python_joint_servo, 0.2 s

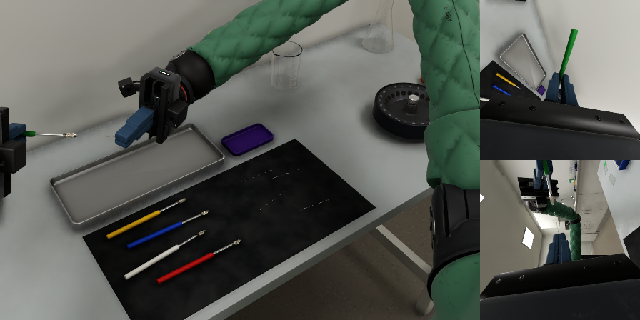R joints -13 116 6 128 46 45 -45, 598 -260 227, 22 97 9, 16 5 -99, 0. L joints 88 24 -66 104 -88 49 -94, 732 -202 257, 16 -88 -44, -1 -45 89, 7. Torso joints 462. Camera 327 285 722, 13 -72 -68, -98 -19 1
right.servo_j([-0.219, 2.016, 0.108, 2.233, 0.805, 0.793, -0.780])
right.gripper.move(0.000)
left.servo_j([1.534, 0.419, -1.149, 1.822, -1.532, 0.853, -1.635])
left.gripper.move(0.007)
torso.move(0.462)

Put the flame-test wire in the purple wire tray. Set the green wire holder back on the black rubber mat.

right.servo_j([-0.142, 2.052, 0.006, 2.220, 0.714, 0.841, -0.761])
left.servo_j([1.537, 0.420, -1.152, 1.827, -1.533, 0.860, -1.629])
left.gripper.move(0.000)
